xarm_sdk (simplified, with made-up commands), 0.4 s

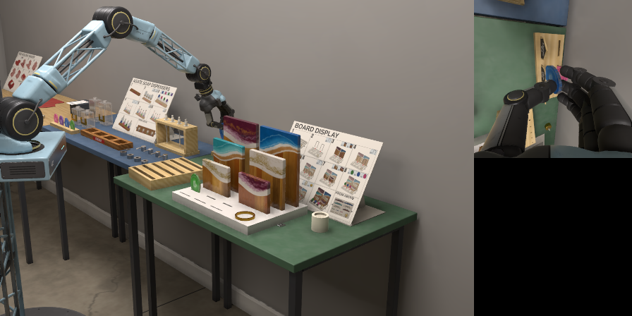R 796 568 164, 37 25 -90, 74 50 44, 0, tips 0 -4 172, 30 21 178, 0 19 179, -30 21 178. Base. Camera 595 -2060 812, 10 95 -29, 99 -10 0
arm.set_servo_cartesian([796.2, 568.2, 164.2, 153.7, 0.1, 124.0])
arm.set_gripper_position(1)
arm.move_thumb(0.0, -4.5, 172.3)
arm.move_index(30.3, 21.0, 178.0)
arm.move_middle(0.0, 18.9, 179.1)
arm.move_ring(-30.3, 20.9, 177.9)
base.move(0.0, 0.0, 0.0)

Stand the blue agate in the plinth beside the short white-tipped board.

arm.set_servo_cartesian([758.6, 471.5, 178.3, 154.0, 0.5, 124.1])
arm.set_gripper_position(0)
arm.move_thumb(0.0, 5.4, 167.9)
arm.move_index(30.3, 21.3, 178.1)
arm.move_middle(0.0, 6.4, 174.2)
arm.move_ring(-30.3, 20.8, 177.9)
